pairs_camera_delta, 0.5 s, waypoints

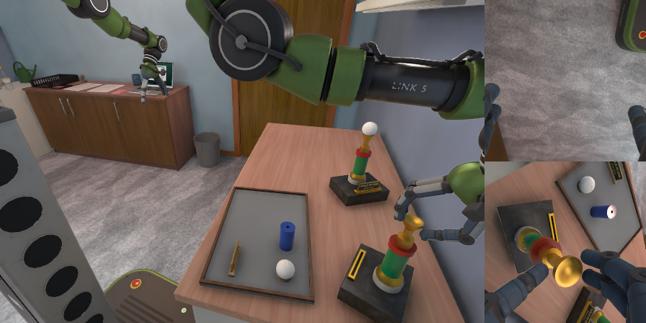R 308 107 434, -35 59 73, -66 -71 26, 33, tips 0 -26 146, 12 24 147, -12 24 147. L -420 -312 1176, 2 87 50, -44 46 -77, 126, tips 0 75 145, 12 -74 147, -12 -74 147. Base. Camera 535, -2 -86 -50

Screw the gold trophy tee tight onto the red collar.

R: position x=-2 y=+1 z=+2 rotation rx=+0.0 ry=+7.4 rz=+4.1 grip=-24 thumb thumb_x=+0 thumb_y=+9 thumb_z=-1 index index_x=+0 index_y=-6 index_z=-1 middle middle_x=+0 middle_y=-5 middle_z=-1 | L: position x=+0 y=+0 z=+0 rotation rx=+0.0 ry=+0.0 rz=-0.1 | base forward=+0 left=+0 turn_left=+0.0
